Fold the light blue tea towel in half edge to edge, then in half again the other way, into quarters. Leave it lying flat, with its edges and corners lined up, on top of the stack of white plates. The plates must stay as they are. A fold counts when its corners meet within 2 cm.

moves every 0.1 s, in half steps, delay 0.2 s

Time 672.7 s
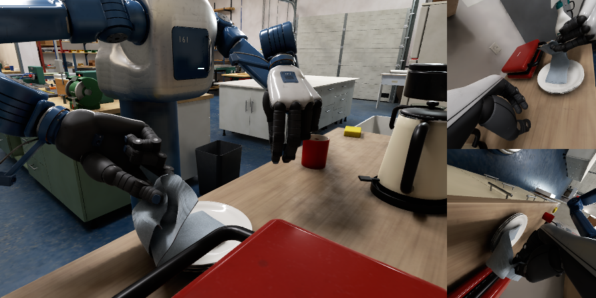C519 R475554351575532442544541580000t517554678i534567677m504573679r485561579l469559572e328485415 L532552401500600496492504600025t521456677i533410678m509410678r486443594l470444585e569540527

R517494519483482529500e534476465
R517496519485482531500e538472464
R519498519485480531500e546466461
R519498519483480529500e548456456
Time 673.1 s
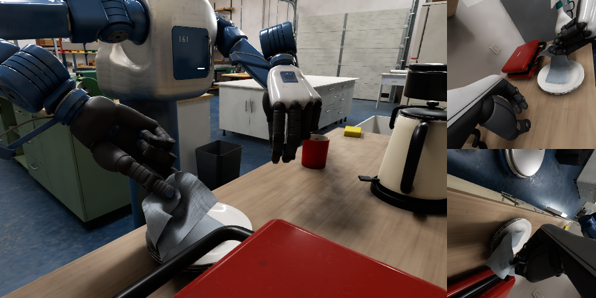C519 R479554355575542448520560578000t517554678i534567677m504573679r485561579l469559572e333482409 L532552401500600496492504600025t521456677i533410678m509410678r486443594l470444585e569540527

R518500521483480529500e555446456
R520502523484480529500e563436455
R520504523484480529500e567432456
R522504522484480527500e570434457
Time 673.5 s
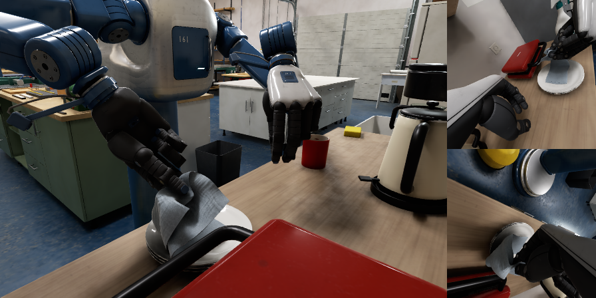C519 R483555359572551453495571570000t517554678i534567677m504573679r485561579l469559572e343473401 L532552401500600496492504600025t521456677i533410678m509410678r486443594l470444585e569540527

R522504522484480527500e571436461
R522506528483478525500e576436463
R522508526484476522500
R524508526484474520500
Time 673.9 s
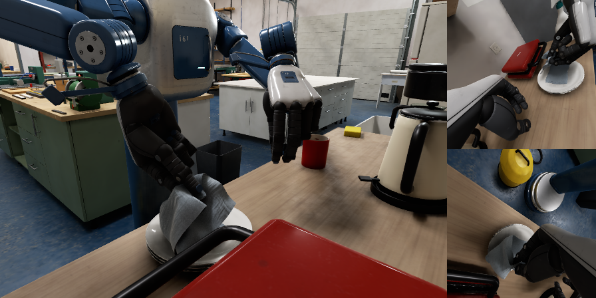C519 R487557363569558457474576560000t517554678i534567677m504573679r485561579l469559572e356460394 L532552401500600496492504600025t521456677i533410678m509410678r486443594l470444585e569540527

R526510525486472520500 L499496503
R526514527485470518500
R522510522487476513500e566460484
R511502513494488506500e542474492
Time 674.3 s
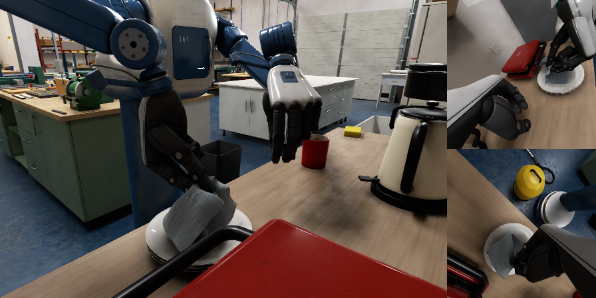C519 R492560368569563463453577543000t517554678i534567677m504573679r485561579l469559572e370450389 L532552401500600496492504600025t521456677i533410678m509410678r486443594l470444585e569540527

Re516490497
hold
hold
hold
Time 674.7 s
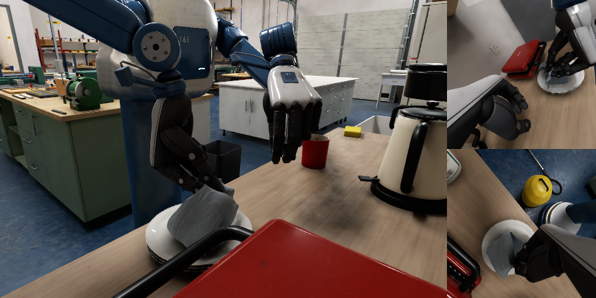C519 R494561370569564466446576536000t517554678i534567677m504573679r485561579l469559572e374447389 L532552401500600496492504600025t521456677i533410678m509410678r486443594l470444585e569540527

hold
hold
hold
hold
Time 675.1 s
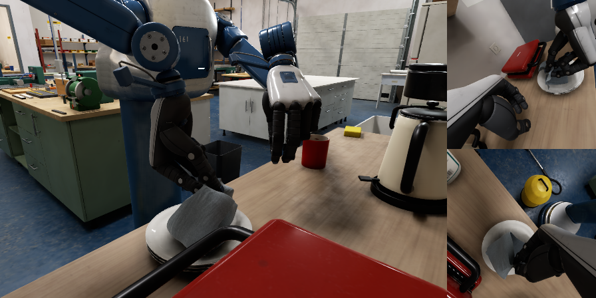C519 R494561370569564466446576536000t517554678i534567677m504573679r485561579l469559572e374447389 L532552401500600496492504600025t521456677i533410678m509410678r486443594l470444585e569540527

L509502489500514500500
L516506473500528500500
L524508464500534500500
L521510463500534500500
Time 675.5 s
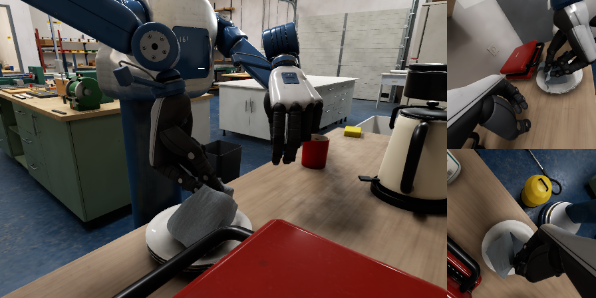C519 R494561370569564466446576536000t517554678i534567677m504573679r485561579l469559572e374447389 L533553398500600497502503600025t521456677i533410678m509410678r486443594l470444585e570538526

L521510463498534501500
L518508466498534501500
L521508468498532501500
L520508466498532501500
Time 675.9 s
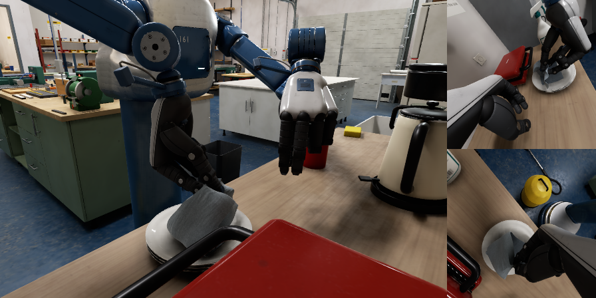C519 R494561370569564466446576536000t517554678i534567677m504573679r485561579l469559572e374447389 L538556390499600498527502596025t521456677i533410678m509410678r486443594l470444585e570533521

L520510466498534501500
L520510466498534501500e491450455
L520510466500534500500e492434452
L524508464500532500500e484428446
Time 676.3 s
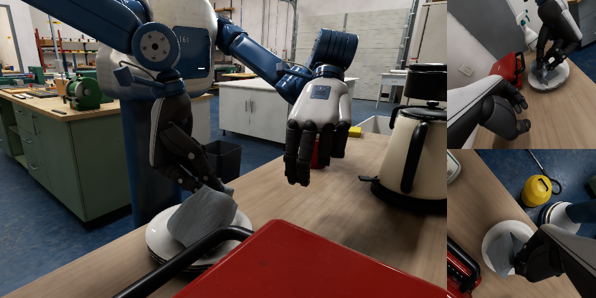C519 R494561370569564466446576536000t517554678i534567677m504573679r485561579l469559572e374447389 L542559382499600499550502587025t521456677i533410678m509410678r486443594l470444585e568525514

L522506465498532501500e469432441
L519506470498530501500e460434440
L511502483498518501500e468454456
L505498496497506499500
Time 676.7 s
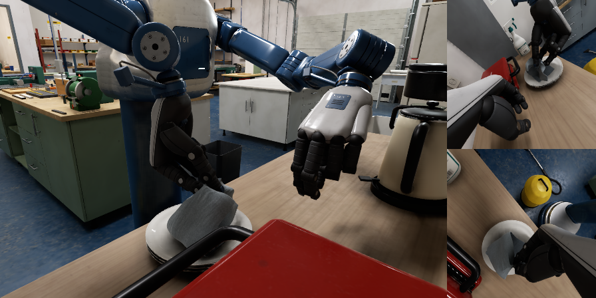C519 R494561370569564466446576536000t517554678i534567677m504573679r485561579l469559572e374447389 L547561373498600500570502571025t521456677i533410678m509410678r486443594l470444585e564511503

hold
hold
hold
R499498503
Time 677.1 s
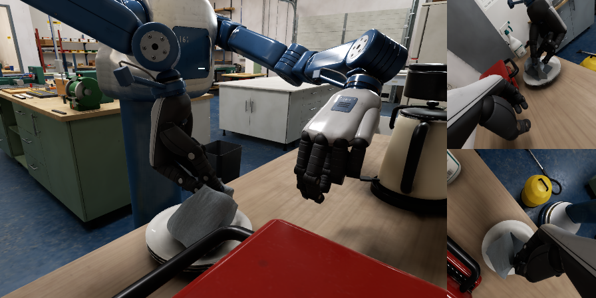C519 R494561370569564466446576536000t517554678i534567677m504573679r485561579l469559572e374447389 L547561373499600499571502570025t521456677i533410678m509410678r486443594l470444585e563509502

L497496503
hold
L498496505
hold
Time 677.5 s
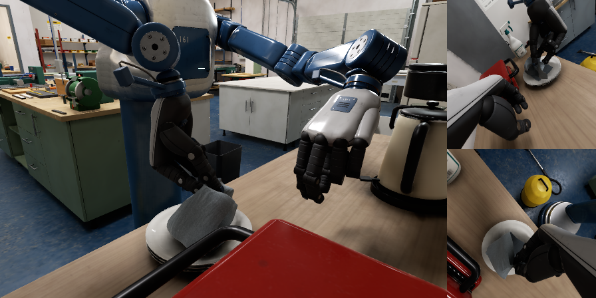C519 R494561370569564466446576536000t517554678i534567677m504573679r485561579l469559572e374447389 L547561373499600499571502570025t521456677i533410678m509410678r486443594l470444585e563509501

hold
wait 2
R496498493499506498500
R494496483499510496500
R493496479497514497500
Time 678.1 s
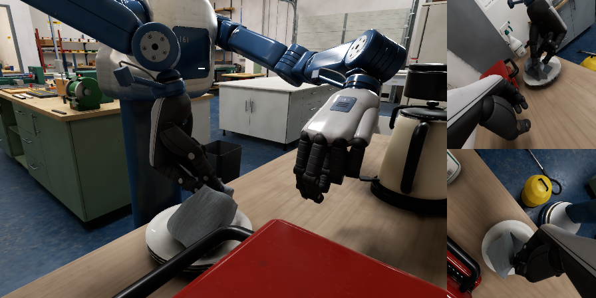C519 R494561369569564465447577537000t517554678i534567677m504573679r485561579l469559572e374448389 L547561373499600499571502570025t521456677i533410678m509410678r486443594l470444585e563509502

R493496481497514497500
R493498481497514497500
R493498481497514497500
R491496480496514495500
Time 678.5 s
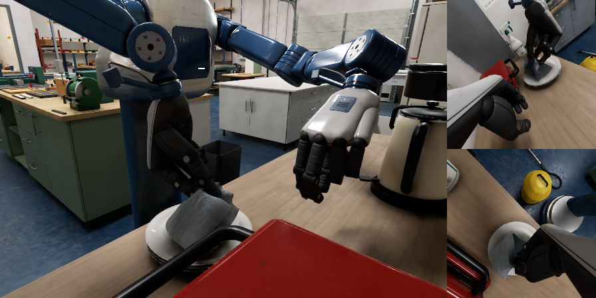C519 R493561363566561457453579540000t517554678i534567677m504573679r485561579l469559572e373448389 L547561373499600499571502570025t521456677i533410678m509410678r486443594l470444585e563509502

R492496482496514495500
R494496489
hold
hold
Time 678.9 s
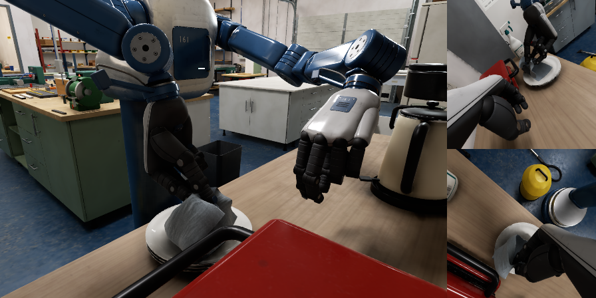C519 R491561359564559451459581543000t517554678i534567677m504573679r485561579l469559572e371449389 L547561373499600499571502570025t521456677i533410678m509410678r486443594l470444585e563509502

hold
hold
R499498504500502500500
R499500504
R498508505501498502500
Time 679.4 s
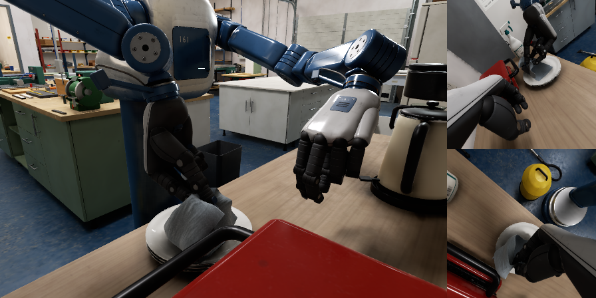C519 R491561359564559450459581543000t517554678i534567677m504573679r485561579l469559572e371449389 L547561373499600499571502570025t521456677i533410678m509410678r486443594l470444585e563509502

R496518508
R493522511503496503500
R491518511503496503500
R487514513504498505500
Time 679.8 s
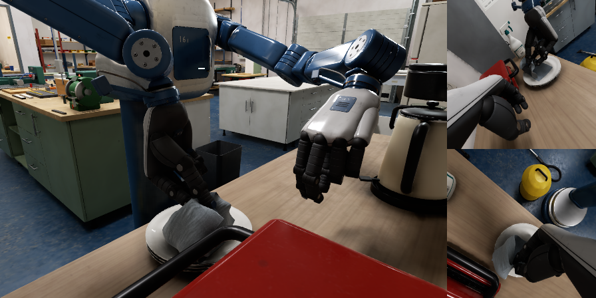C519 R491565360564560452457579543000t517554678i534567677m504573679r485561579l469559572e373449389 L547561373499600499571502570025t521456677i533410678m509410678r486443594l470444585e563509502

R484514516505498509500
R484510516508498510500
R484508516508498512500
R482506517508496512500
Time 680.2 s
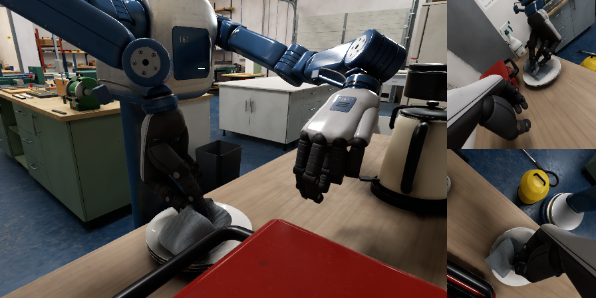C519 R487568362561565456453575546000t517554678i534567677m504573679r485561579l469559572e374449388 L547561373499600499571502570025t521456677i533410678m509410678r486443594l470444585e563509502

R484504516508496512500
R491502510
hold
hold
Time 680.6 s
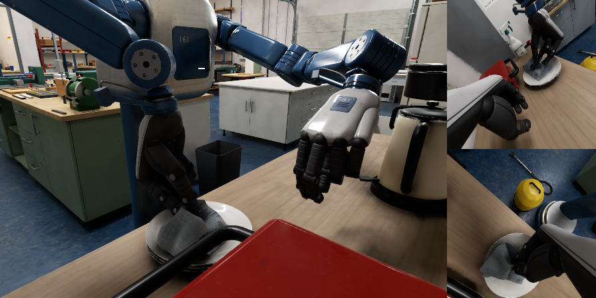C519 R484570365557572461446569548000t517554678i534567677m504573679r485561579l469559572e376448388 L547561373499600499571502570025t521456677i533410678m509410678r486443594l470444585e563509502

R499496504
hold
hold
hold
L469490502489498510500t500502500i500498500m500498500e508512510
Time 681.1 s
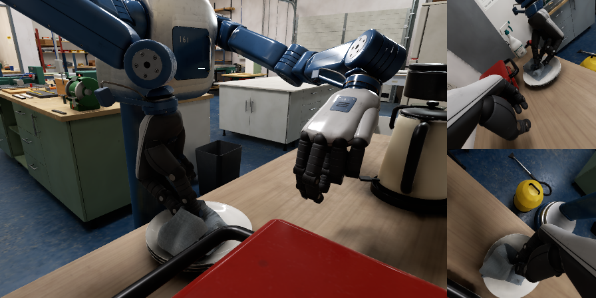C519 R484570365557572460446569548000t517554678i534567677m504573679r485561579l469559572e376448388 L547561373499600499571502570025t521456677i533410678m509410678r486443594l470444585e563509502

L437484501478498522500t500503500i500497500m500497500e526528531
L422484501473498526500e528536539
L422486500472498529500e521536535
L421490498474496528500e503548528
